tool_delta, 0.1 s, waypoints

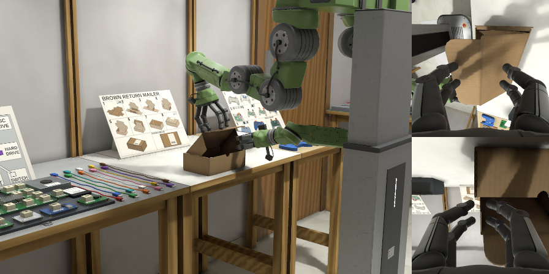R 144 396 2038, -72 25 65, -66 3 -75, 20, tips 18 -18 147, 18 19 147, -18 18 147, -18 -18 147. L 34 322 1964, 28 96 -8, -70 26 67, 81, tips 18 48 147, 18 -49 147, -18 -48 147, -18 48 147. Base. Camera 500, 0 18 98, 100 0 0

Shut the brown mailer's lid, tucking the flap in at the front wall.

R507487461505514490501t500500500i500501500m500501500r500500499 L500500500499500500501t500500500i500500500m500500500r500500500 B500500500
